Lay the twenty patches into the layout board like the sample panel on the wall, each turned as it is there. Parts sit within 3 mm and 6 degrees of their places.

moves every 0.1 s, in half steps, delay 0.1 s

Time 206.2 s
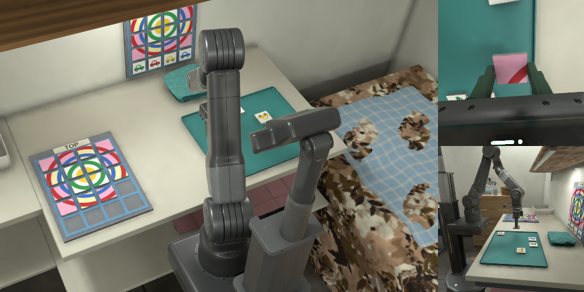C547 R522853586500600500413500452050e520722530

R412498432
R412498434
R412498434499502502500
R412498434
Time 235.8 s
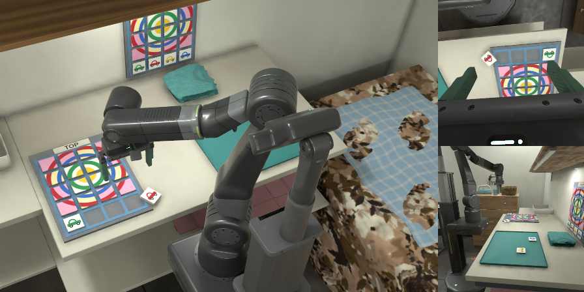C547 R464801500500600500412500453110e545707473

R504514511498496499460
R509530524498490499460
R516552541500480500460
R523570555502474501500
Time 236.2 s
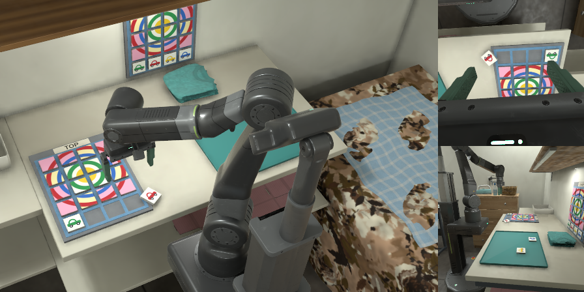C547 R465806503500600500414500448110e543706473

R528582564500470500500
R527586566500470500469
R526590563502470501500
R525592560503470499500
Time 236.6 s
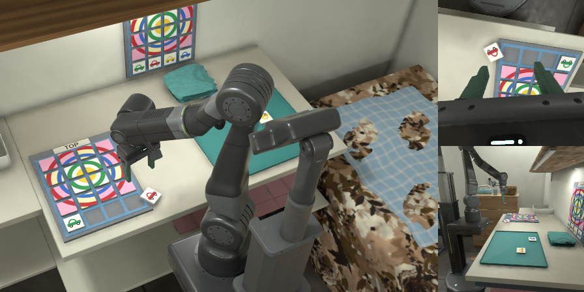C547 R470821515500600499426499433070e531706475

R525594556503468499500
R521596550502468501500
R517594539502474501500
R511586527500478500500
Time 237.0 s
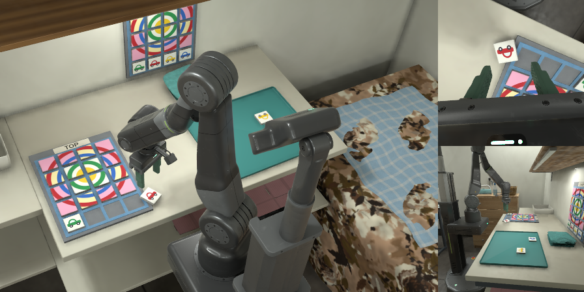C547 R475844528500600499445499416061e512708486

R507566514500486500500
R504542506
R502518501
hold
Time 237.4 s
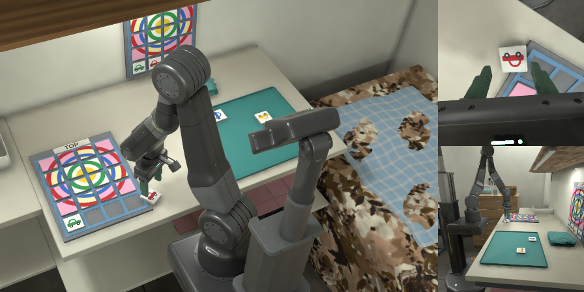C547 R476856530500600499452499412061e497714497

hold
hold
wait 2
R503498499
hold
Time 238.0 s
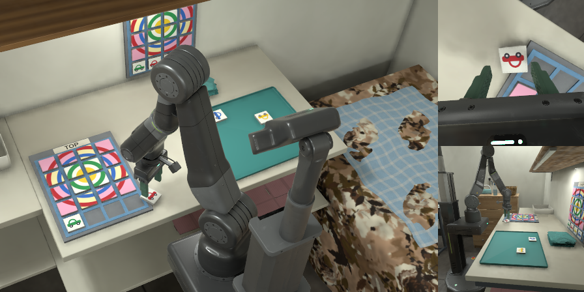C547 R476856530500600500452500412061e497714498

hold
hold
R499500497496498509497
R498502495489494519500
R500510496486494525500
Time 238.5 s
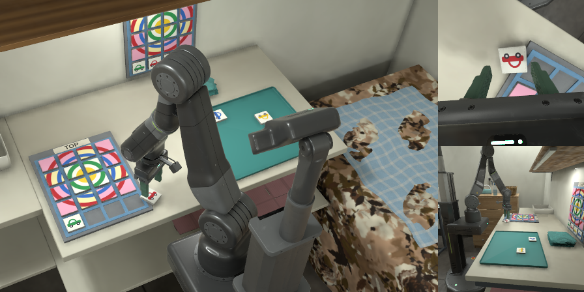C547 R476856530498600498452497412061e498714498

R500518496487494523500
R499522497493496514500
R501524498
R501524498500500500500
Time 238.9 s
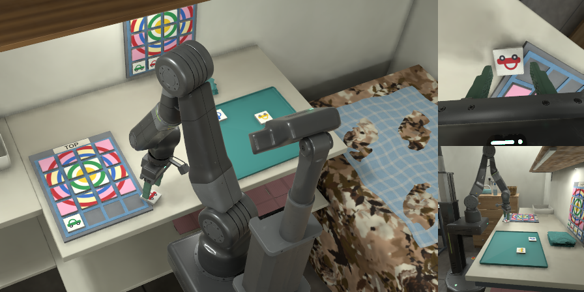C547 R476859529483598490457484411058e498715504

R501522498
R500518500
R501512498
hold
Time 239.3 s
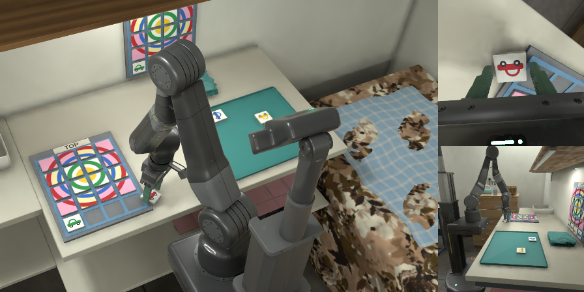C547 R476865529483598490457483411058e494718508

hold
R503500499
hold
R500500500500500500497
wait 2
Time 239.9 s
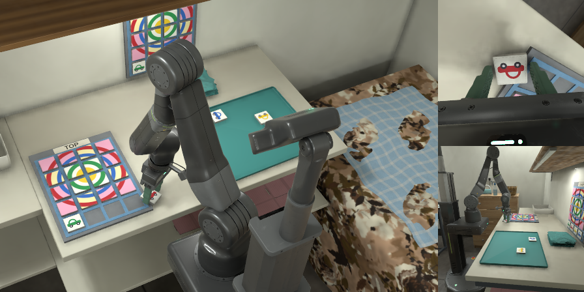C547 R476865529483598490457483411058e493719509

hold
R503498499500500500497
hold
R501500498500500500497
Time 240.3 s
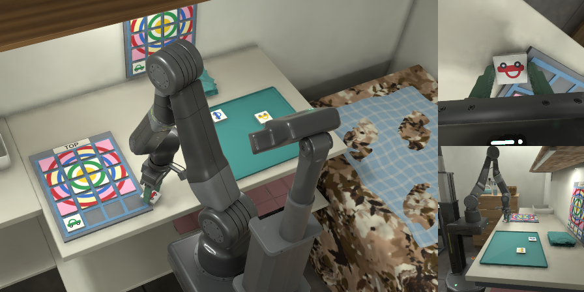C547 R476865529483598490457483411052e493719509

R500500500
R500500500500500500497
hold
R500498500
R500484500
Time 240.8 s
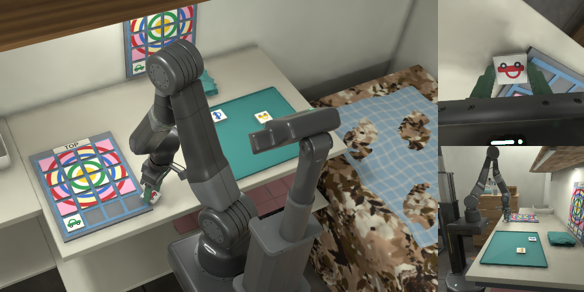C547 R476865529483598490457483411050e493719509

R494466495500502500500
R465458479502512496500
R435462465503524493500
R413476455505536489500
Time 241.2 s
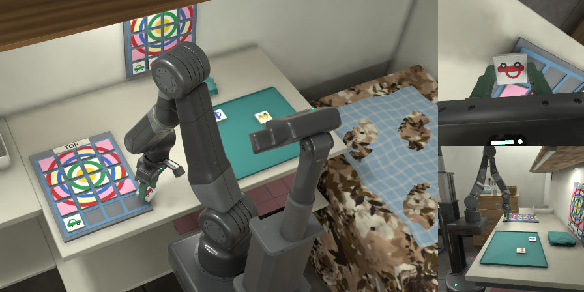C547 R471859527484598492452485414050e497715502

R406488451506544487500
R403498448504548486500
R405502449502548486500
R412510452501546487500
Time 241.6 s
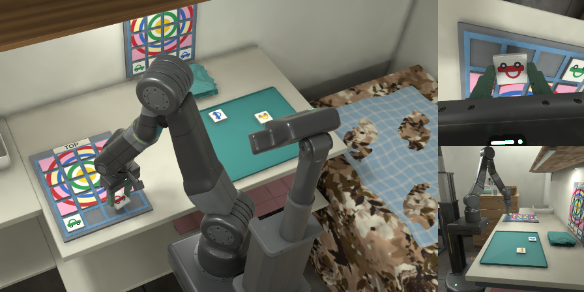C547 R451857516493600499426494433050e489715490

R425518458501540489500
R449522472499526493500
R474522485499512497500
R493512497
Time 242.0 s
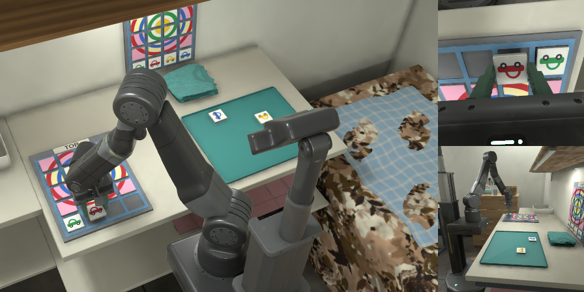C547 R436860509501600501412501452050e477721485

R500502500499502502500
R502500501
hold
hold
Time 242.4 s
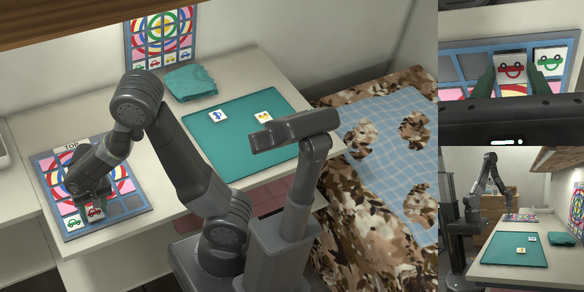C547 R436862508500600500412501453050e474722485

hold
hold
R504498500
hold
R502498501
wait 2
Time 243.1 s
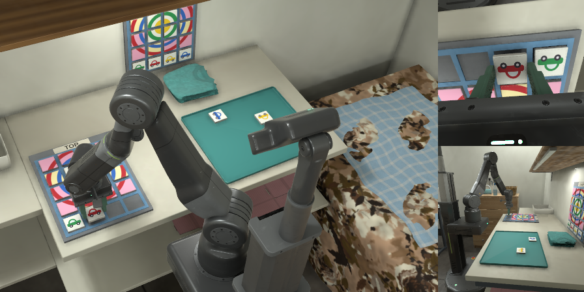C547 R436862508500600500412500453050e475722485

R503504499
R503510499
R500514500
R500514500
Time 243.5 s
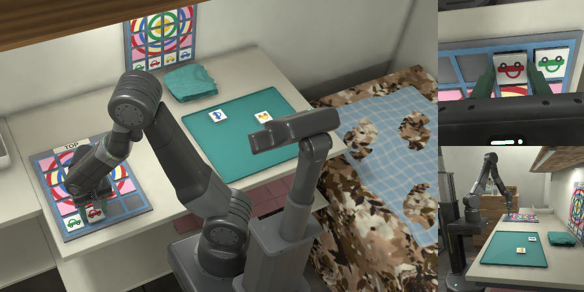C547 R436863508501600500412501453050e474723485

R502510501
R503506499
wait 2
R502500501
R502496501498500499500
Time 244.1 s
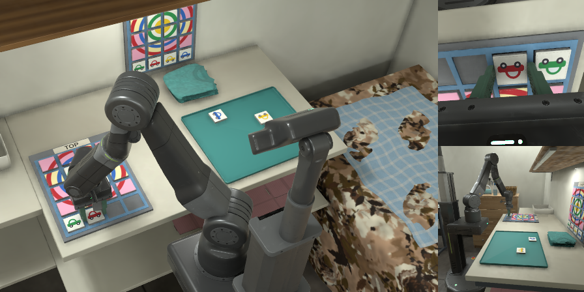C547 R436865508500600500412500453050e472724485

R504492502
R504492502498500499500
hold
hold
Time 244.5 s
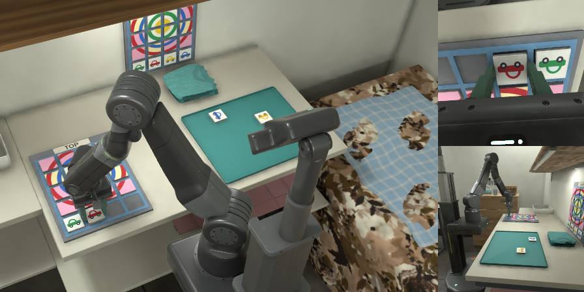C547 R436864508501600499412501453050e473724486

R503498499
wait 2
R502502501
R502508501
R503510499
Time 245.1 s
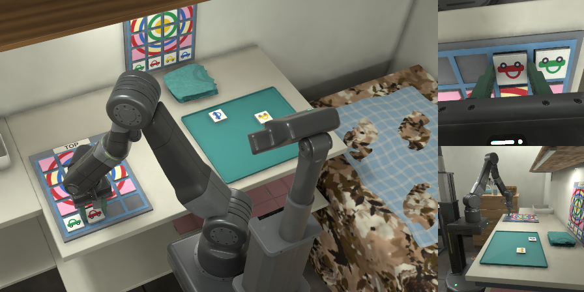C547 R436864508501600499412501453050e472724486

R503508499
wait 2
R503500499
R503494499
R502490501
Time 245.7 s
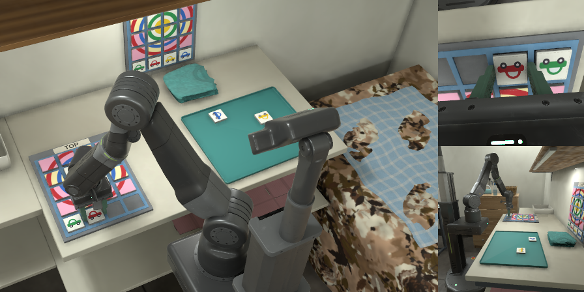C547 R436865508501600499412501453050e472724486

R502490501502500501500
R502494501
hold
hold
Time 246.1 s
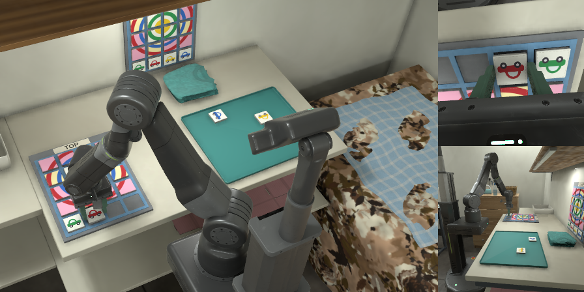C547 R436863508501600500412501453050e473723485

R500504500
R500508500
R501508498
R503506499
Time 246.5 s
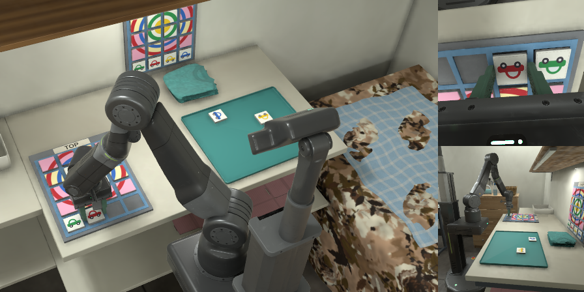C547 R436864508501600500412501453050e472724485

hold
hold
R503498499
R503494499
R504492502
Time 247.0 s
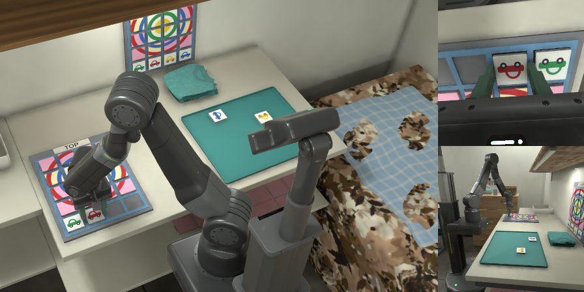C547 R436865508501600500412501453050e472724485

R504492502497500501500
hold
hold
hold
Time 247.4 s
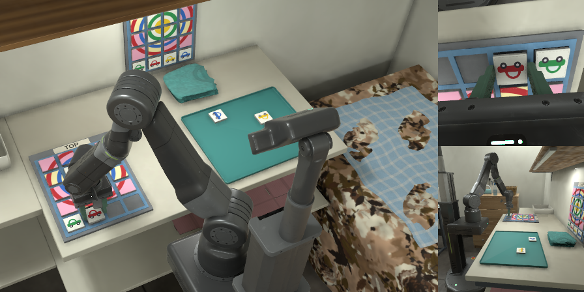C547 R436864508501600499412500453050e473723486

R502502501
R502508501
R502510501
R503506499
R503504499
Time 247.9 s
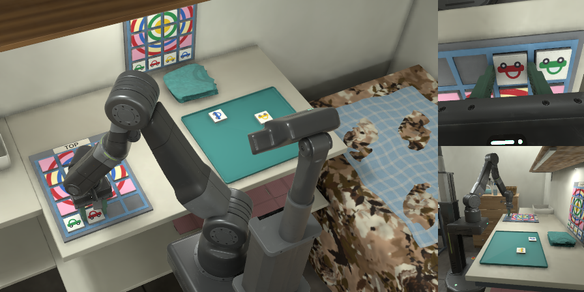C547 R436865508501600499412500453050e472724486

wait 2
R503498499
R503492499
R502488501502500501500
R502490501
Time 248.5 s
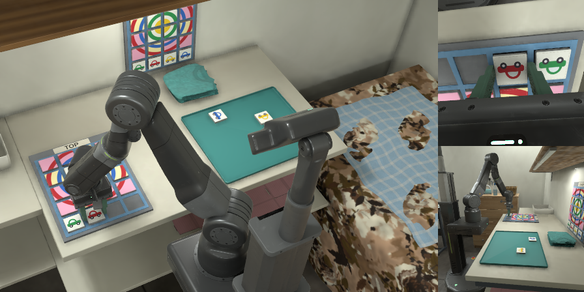C547 R436864508501600499412500453050e472724486

R502494501502500501500
hold
hold
hold
R501504498
